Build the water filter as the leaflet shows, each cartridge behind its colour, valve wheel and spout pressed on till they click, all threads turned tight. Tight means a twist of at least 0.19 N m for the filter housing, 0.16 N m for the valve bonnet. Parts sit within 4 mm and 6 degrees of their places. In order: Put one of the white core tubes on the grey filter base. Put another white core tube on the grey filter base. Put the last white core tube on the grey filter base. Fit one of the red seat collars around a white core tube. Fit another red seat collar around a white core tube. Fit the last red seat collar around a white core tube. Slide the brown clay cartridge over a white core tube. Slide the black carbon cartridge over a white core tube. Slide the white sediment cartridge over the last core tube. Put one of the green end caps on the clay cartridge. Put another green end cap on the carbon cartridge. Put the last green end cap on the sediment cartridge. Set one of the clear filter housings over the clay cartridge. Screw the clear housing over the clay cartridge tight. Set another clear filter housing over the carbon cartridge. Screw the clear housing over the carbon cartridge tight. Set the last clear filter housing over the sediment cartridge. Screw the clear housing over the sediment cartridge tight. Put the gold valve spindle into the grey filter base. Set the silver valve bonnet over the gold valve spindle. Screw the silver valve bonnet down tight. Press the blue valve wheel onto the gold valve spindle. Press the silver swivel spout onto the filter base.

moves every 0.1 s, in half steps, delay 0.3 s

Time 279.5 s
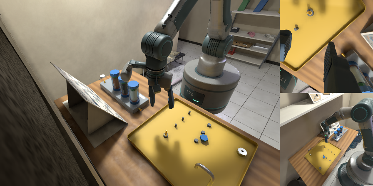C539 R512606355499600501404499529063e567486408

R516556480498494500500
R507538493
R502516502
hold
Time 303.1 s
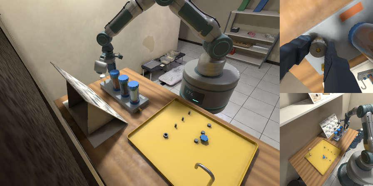C539 R447624446503600493490493401029e526508449

R502508500
R504508500
R502496500
hold
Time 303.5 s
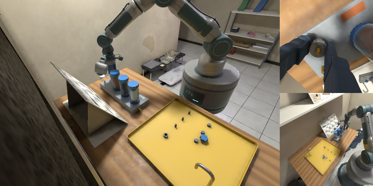C539 R447626446503600493490493401029e525509449

hold
hold
R504496500
hold
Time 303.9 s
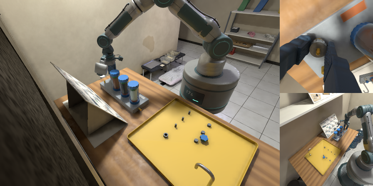C539 R447626446503600493490493401029e525509449

hold
hold
R504496502
R504498502500500502500
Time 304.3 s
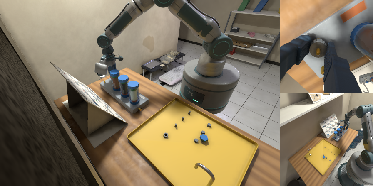C539 R447626446503600493490493401029e525509449

R504500502
R502504500
R502506500
R502506500
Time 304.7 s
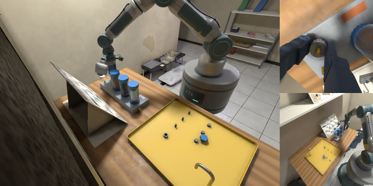C539 R447626446502600493490493401029e525509449

R502502500
hold
hold
R500498500500522500500
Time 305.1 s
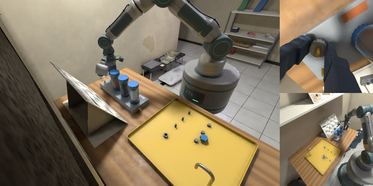C539 R447628446502600493490493401029e525509449

R496496500500548500500
R492496503500576500500
R491496505501596502500
R491496509501604502500
R492496510501606502500
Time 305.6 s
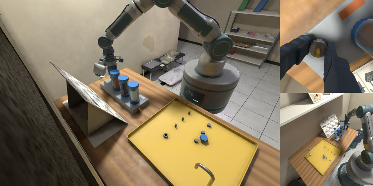C539 R446628446501600492468493406029e525509449

R493496513501606501500
R496496514502606501500
R499496514502606501500
R501496514502606500500
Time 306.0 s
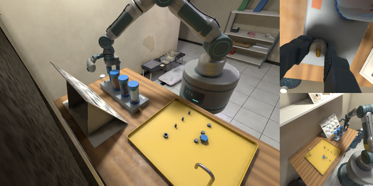C539 R444628447496600493412493453029e526508450

R504496514502606500500
R507496513502606500500
R510496513502606499500
R510496512502604499500
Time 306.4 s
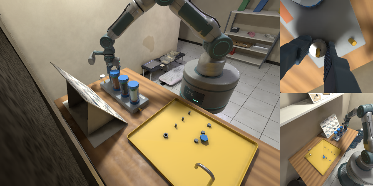C539 R443628450493600498404493528029e526507449

R511496509501586499500
R508496506503564499500
R505496503502536501500
hold
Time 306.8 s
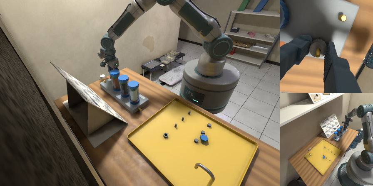C539 R445628453494600504449493586029e527507449

hold
hold
R502496501500500500510
R501496503500500500509
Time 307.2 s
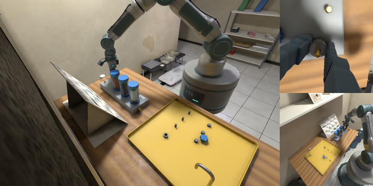C539 R446628453495600506469493595029e527507448

hold
hold
R501496498500486500500
R498496499499464502500
R494498498499436502500
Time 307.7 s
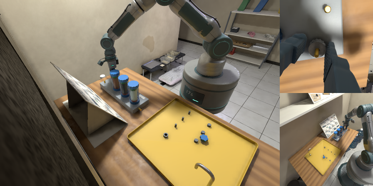C539 R446628454496600506469493595038e527507449

R492498494499412502500
R491498488498396499500
R493496483500390500500
R497496482498388501500
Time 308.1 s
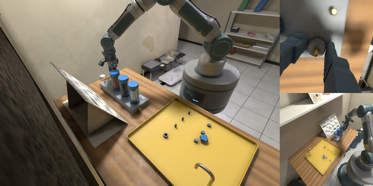C539 R444628453493600504440493580038e526507449

R500496482498388501500
R504496483498390500500
R507498482498390500500
R511498483498390500500
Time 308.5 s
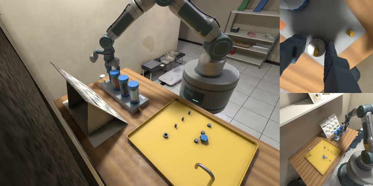C539 R443628450493600498401494513038e526508450

R514498486500390500500
R516496489499390502500
R520496491497388500500
R519496496499400498500
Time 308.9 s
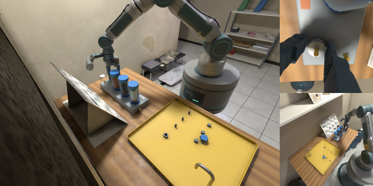C539 R444628447497600493422494438038e525509449

R514498498500422500500
R510498500500450500500
R506496499500478500500
hold
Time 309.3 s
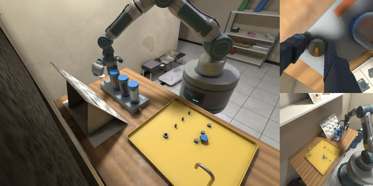C539 R447628445502600493485493401038e525509449

R502496500500500500500
hold
hold
R504498502500500500481
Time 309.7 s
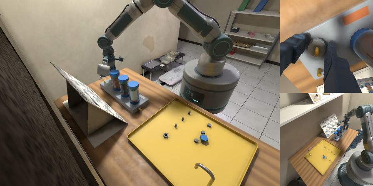C539 R447627445503600493501493400038e525509448

R504498506
hold
R502496502498504500500
R500496500500524500500
R496496500500548500500
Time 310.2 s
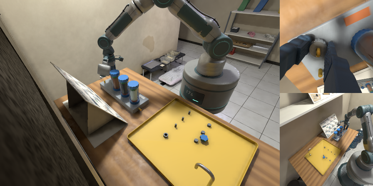C539 R448628446504600493501493400029e525509449

R492496503500578500500
R489498504502600500500
R490498508500608500500
R492496510501610502500
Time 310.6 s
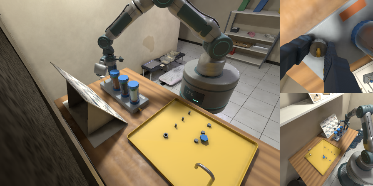C539 R446628446502600492469493405029e525509449

R492498512503610500500
R495496514503610500500
R498496514502610501500
R501496515502610500500
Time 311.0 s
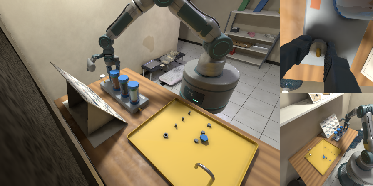C539 R444628448496600493410493456029e526509450

R503496516502610500500
R506496515502610500500
R509496514502610499500
R512496511502608499500
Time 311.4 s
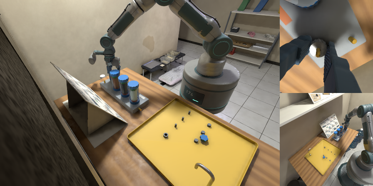C539 R444628451492600498406493534029e527507450

R511496509501590499500
R511496505501566498500
R507496504500536500500
R504496501500514500500
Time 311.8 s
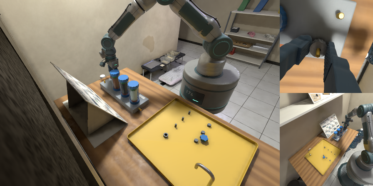C539 R445628453494600504454493589029e527507449

hold
hold
R502496501500498500510
R502496501500498500509
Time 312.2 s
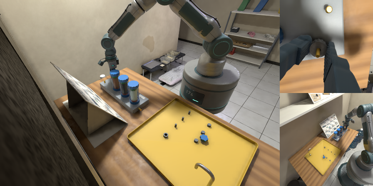C539 R446628453495600505469494595029e527507449

hold
R504498501
R502498501500496500500
R500498500500478500500
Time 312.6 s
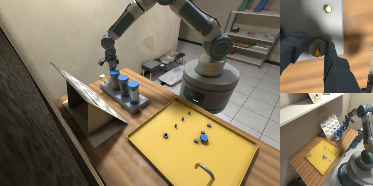C539 R446628453495600505469494595038e527507449

R496496499500452500500
R491496495500422500500
R489496490500402500500
R492498487499392502500
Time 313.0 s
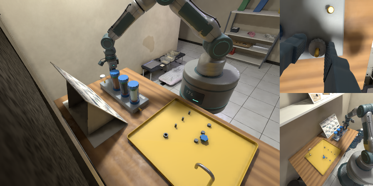C539 R445628453494600504453494588038e527507449

R495496483499390501500
R498496482498388501500
R501496480498388501500
R506498483498390500500
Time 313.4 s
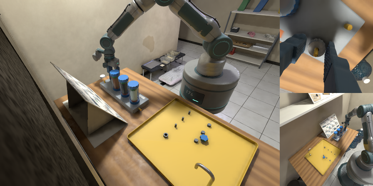C539 R443628451493600499406494533038e526508450

R509498484498390500500
R512498485498390501500
R515496487499390502500
R519496489500390500500
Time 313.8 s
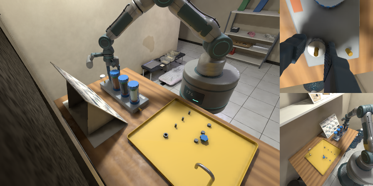C539 R443628447496600494411494455038e525509449

R519496491500392500500
R517498497499410498500
R513498500497434499500
R508498501498464500500
